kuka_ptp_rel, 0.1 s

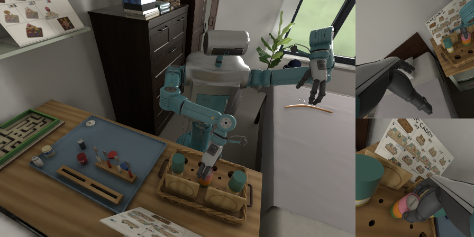R joints 112 8 -93 70 60 -97 98, 661 -75 134, 0 0 -100, 78 -63 0, 59, tips 16 10 124, 22 83 125, 4 85 125. L joints 144 65 -71 109 98 -110 46, 431 320 394, 0 0 -100, -100 0 0, 96, tips 15 12 123, 21 -106 124, 4 -106 125. Torso joints 171. Base. Camera 1072 -215 778, -75 0 -66, -3 100 4

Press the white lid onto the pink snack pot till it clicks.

R: GRIP(64.5)
